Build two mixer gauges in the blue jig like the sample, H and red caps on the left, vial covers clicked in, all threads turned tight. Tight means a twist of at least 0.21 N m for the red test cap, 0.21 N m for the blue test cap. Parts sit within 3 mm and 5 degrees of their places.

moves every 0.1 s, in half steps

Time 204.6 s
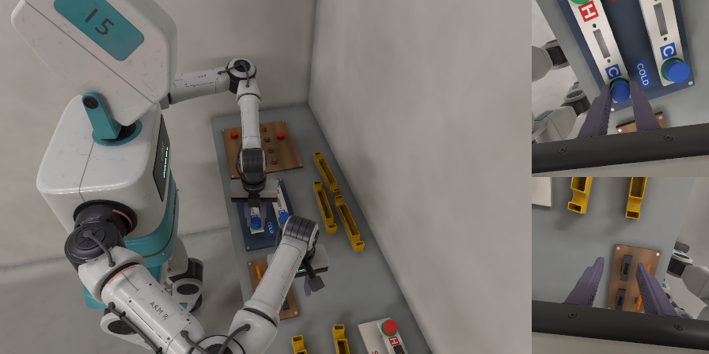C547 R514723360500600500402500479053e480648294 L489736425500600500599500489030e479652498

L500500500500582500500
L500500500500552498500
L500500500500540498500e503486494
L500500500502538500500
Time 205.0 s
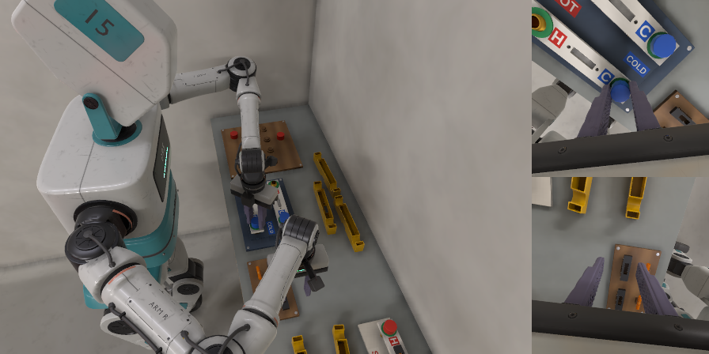C547 R514723360500600500402500479053e480648294 L489736425501600500586499449030e479650497

L500500500502538500500
L500500500500542500500
L500500502500570500500
L500500500500600500500
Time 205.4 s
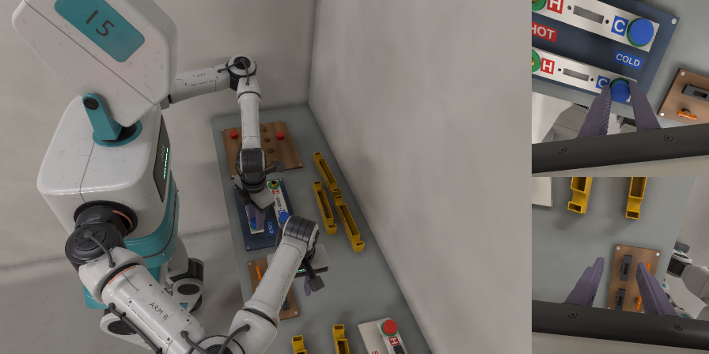C547 R514723360500600500402500479053e480649294 L489736425500600500554500416030e480649497

L500500500502612500500
L500500500500500500500
hold
hold
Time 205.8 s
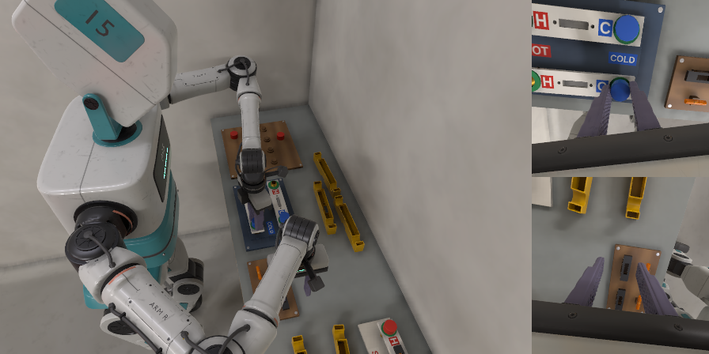C547 R514723360500600500402500479053e480649294 L489736425500600500544500410030e480649497

hold
hold
L500500502500502500500
L500500502500528500500
L500500502500554500500
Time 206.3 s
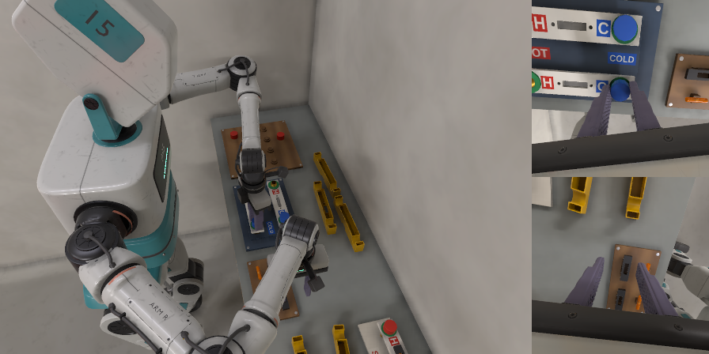C547 R514723360500600500402500479053e480649294 L489736425500600500537500407030e480649497

L498500502500564500500
L498502500500562500500
L498502502500554500500
L498502502500546500500
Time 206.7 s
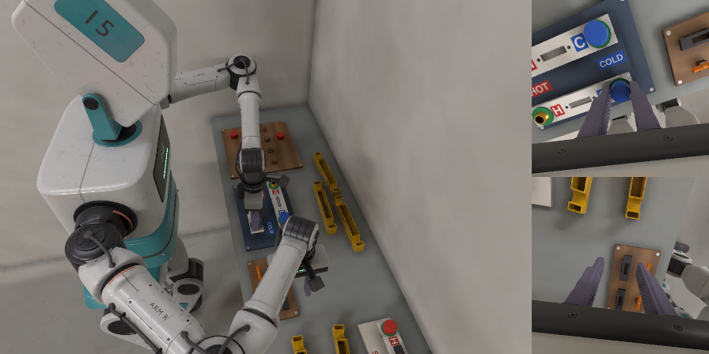C547 R514723360500600500402500479053e480649294 L489736425501600500495500400030e480648497

L500502502500538500500
L500500502500528500511
L500500502502516500500
hold
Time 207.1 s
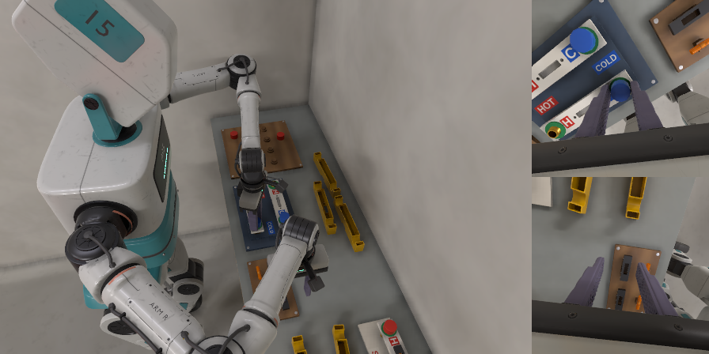C547 R514723360500600500402500479053e480649294 L489736425501600499475500403034e480648497

hold
hold
hold
L500486498e500484500
L500472498
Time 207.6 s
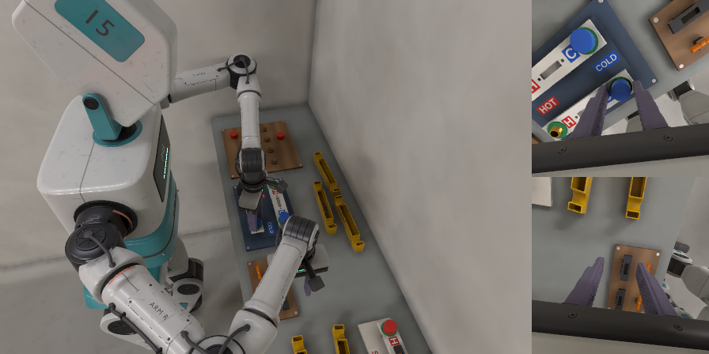C547 R514723360500600500402500479053e480648294 L489735425500600500474500404041e480646497

L500460500
L501454506500496502500
L504466523500482500500
L509484542500468500500
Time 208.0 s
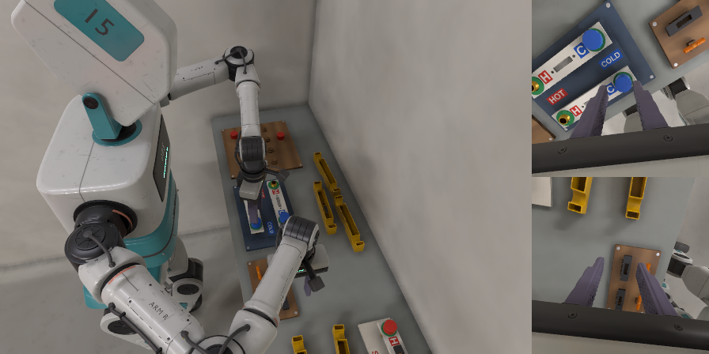C547 R514723360500600500402500479053e480648294 L489726427500600500480500402041e478641500

L515494567500450500500
L519498592500434502500
L522502613500426502500
L524502624500422500500
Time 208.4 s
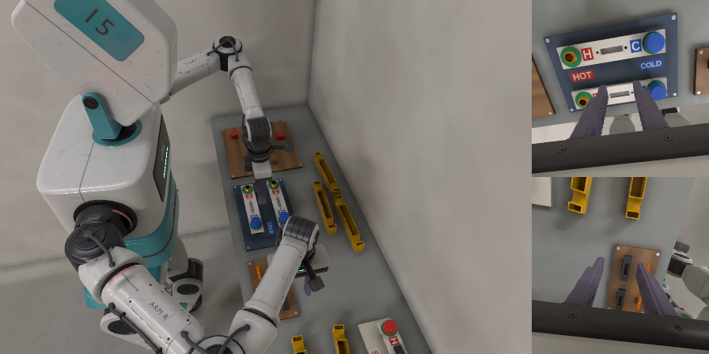C547 R514723360500600500402500479053e480648294 L493726447500600499526499404041e467642516

L525500628500422500500e423498572
L525500628502422500500e422496564
L525500626502422500500e429504551
L525502628502424500500e434504542
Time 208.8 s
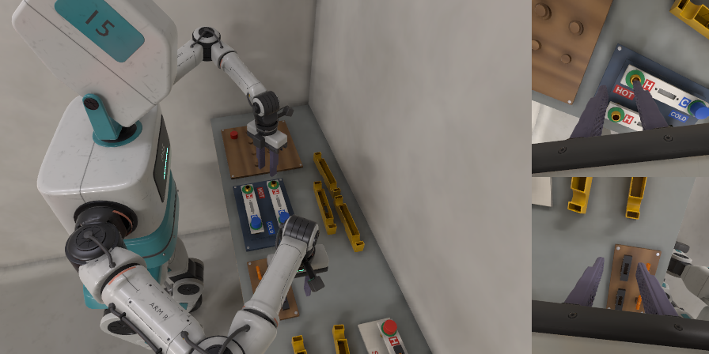C547 R514723360500600500402500479053e480649294 L499726475500600499577499436041e450642530

L527500628502424500500
L527500628502422500500
L525502628502422500500
L525502626500424500500
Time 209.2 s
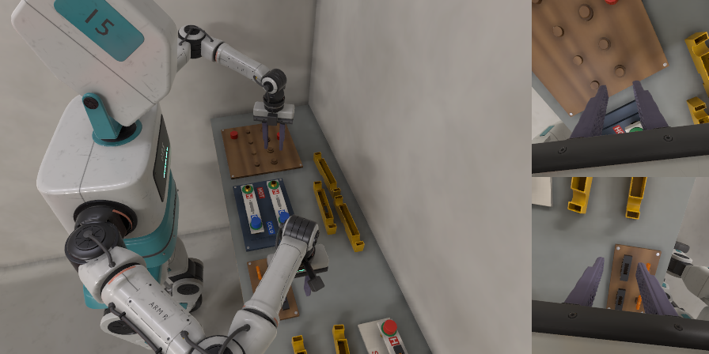C547 R514723360500600500402500479053e480648294 L504726500500600499599500484041e438643536

L526506624500424500500
L525514618502424500500
L522528599504434501500
L515538578502446498500e513508494
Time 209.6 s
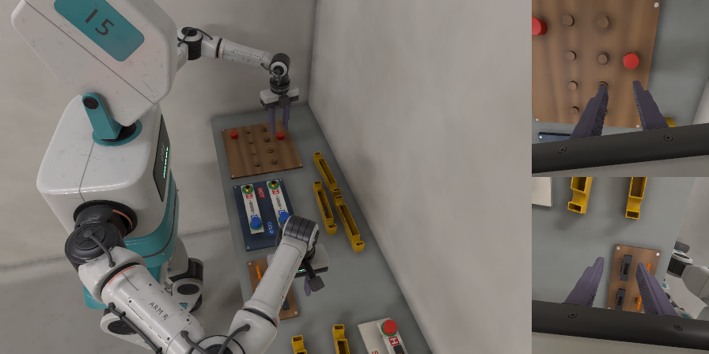C547 R514723360500600500402500479053e480648294 L509729530499600499588502547041e437646537

L511534553502462498500e511506496
L509522530502478498500e511504496
L504512513502490500500
hold
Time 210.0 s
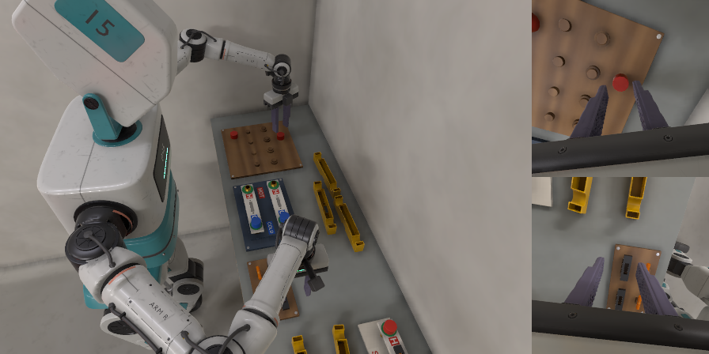C547 R514723360500600500402500479053e480648294 L511735538499600499577501564041e439647536

hold
hold
L500508500500500498500
L500518500
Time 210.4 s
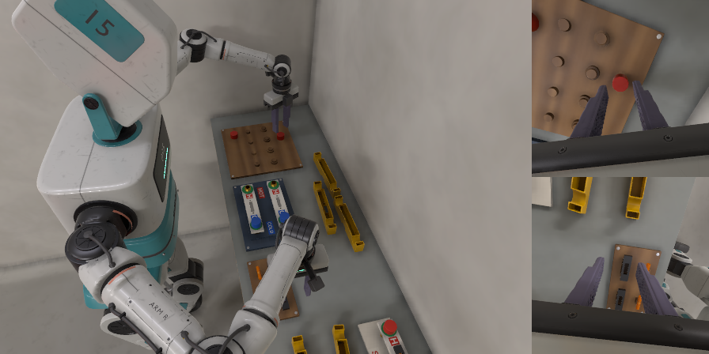C547 R514723360500600500402500479053e480648294 L511735538500600500577500564041e439647536

L500532500
L502542500
L500536500
L500524500
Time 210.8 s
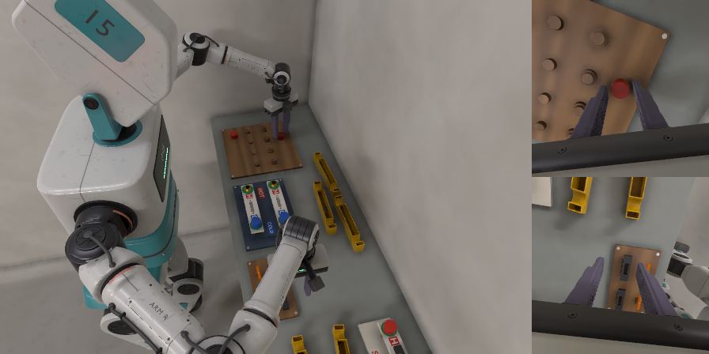C547 R514723360500600500402500479053e480649294 L511743538500600500577500564041e440649536

L500514500
L500508500
hold
hold
